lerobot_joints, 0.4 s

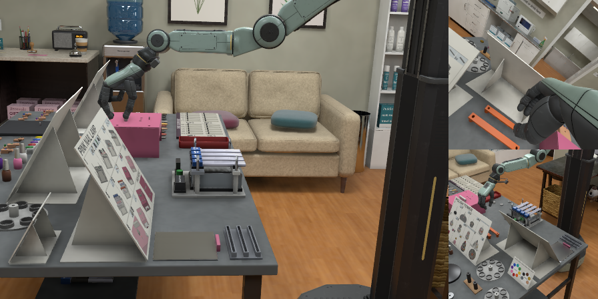R joints 9 44 45 9 -51 -13, 851 -75 212, 3 1 -100, 100 3 3, 27, tips 19 33 148, 31 79 150, 8 79 150, -13 48 80. Torso joints 793. Base. Camera 677 1608 577, -10 -96 -27, -100 9 4
{"j1.pos": 8.8, "j2.pos": 44.0, "j3.pos": 44.9, "j4.pos": 8.7, "j5.pos": -51.3, "j6.pos": -13.4, "grip.pos": 23, "thumb_x.pos": 19.4, "thumb_y.pos": 33.1, "thumb_z.pos": 148.5, "index_x.pos": 30.6, "index_y.pos": 79.2, "index_z.pos": 150.3, "middle_x.pos": 8.5, "middle_y.pos": 79.3, "middle_z.pos": 150.0, "ring_x.pos": -13.3, "ring_y.pos": 48.3, "ring_z.pos": 79.9, "t1.pos": 793.2, "forward.pos": 0.0, "left.pos": 0.0, "turn_left.pos": 0.0}

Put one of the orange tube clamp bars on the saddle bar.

{"j1.pos": 8.5, "j2.pos": 44.7, "j3.pos": 42.5, "j4.pos": 7.2, "j5.pos": -49.0, "j6.pos": -11.5, "grip.pos": 23, "thumb_x.pos": 19.4, "thumb_y.pos": 33.2, "thumb_z.pos": 149.2, "index_x.pos": 30.5, "index_y.pos": 79.1, "index_z.pos": 150.4, "middle_x.pos": 8.5, "middle_y.pos": 79.4, "middle_z.pos": 149.9, "ring_x.pos": -13.3, "ring_y.pos": 48.2, "ring_z.pos": 79.5, "t1.pos": 793.2, "forward.pos": 0.0, "left.pos": 0.0, "turn_left.pos": 0.0}
